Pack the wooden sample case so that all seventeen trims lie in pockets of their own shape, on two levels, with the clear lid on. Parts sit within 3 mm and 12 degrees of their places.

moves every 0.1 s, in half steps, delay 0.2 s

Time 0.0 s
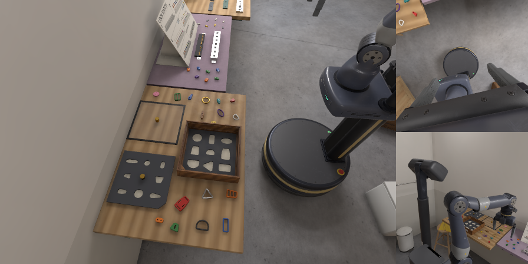C555 R619623495499600500508500600110e693557455

hold
B502502500
B507506500
B513512499
B520519499
B526525499
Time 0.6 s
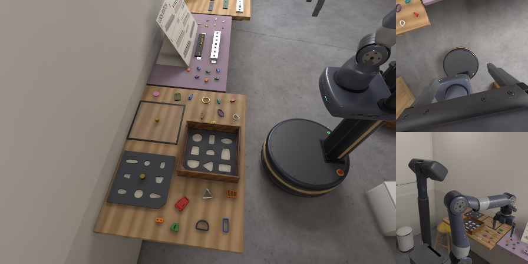C555 R616623493499600500508500600110e690557452

B532530498
B537535498
B542539498
B545542497
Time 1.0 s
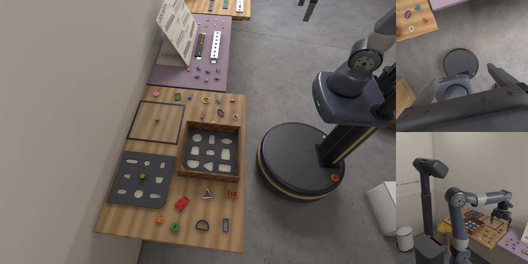C555 R602623482499600500509500600110e676557441

R498500500 B548545497
B550546497
B551547497
B551548497
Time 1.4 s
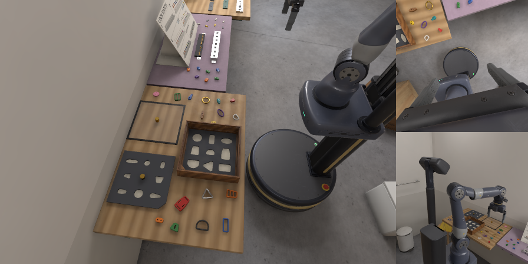C555 R580623465499600500509500600110e654557424

B549546498
B548545498
B546543497
B542540497
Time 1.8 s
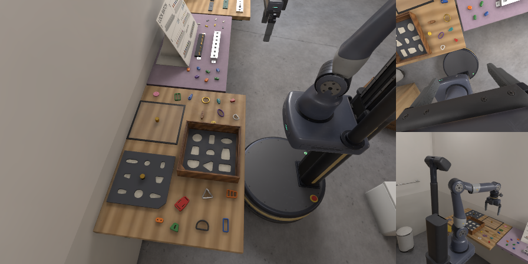C555 R557623448499600500510500599110e630557406

B537535498
B533531499
B527525499
B521519499
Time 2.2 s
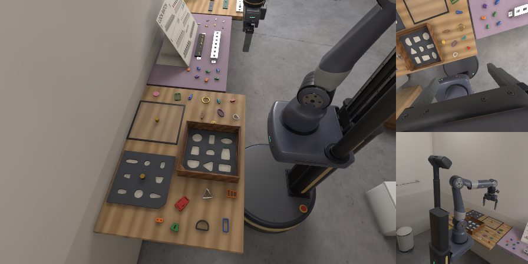C555 R538623434499600500511500599110e612557392

B514513499
B508507499
hold
hold
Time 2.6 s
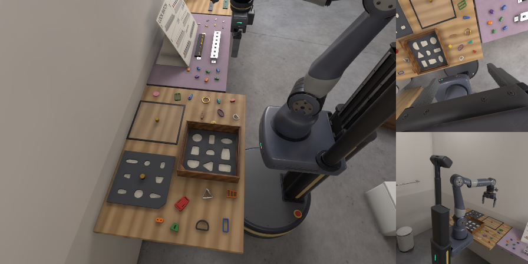C555 R531623429499600500511500599110e604557387

hold
hold
hold
R496546504
R492592508
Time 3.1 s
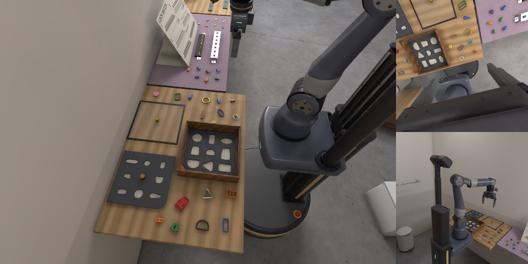C555 R531623429499600500511500599110e604557387

R484612516
R476610524500500500460
R470608528500500500460
R470608528500500500460
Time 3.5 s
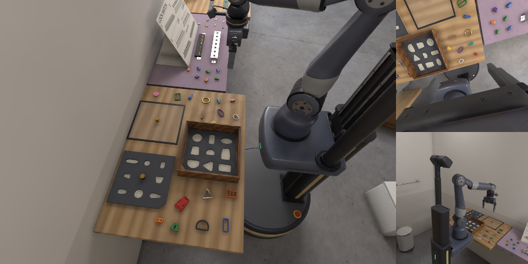C555 R529642432500600500511500599110e596557392

R470606528500500500460
R470606528500500502462
R470608528
R470608528
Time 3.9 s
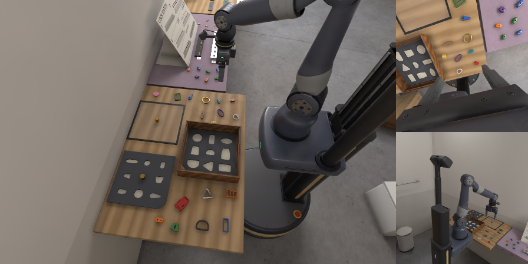C555 R522666437500600499511501599079e578559403

R470608530
R468606530
R470606528
R472602526
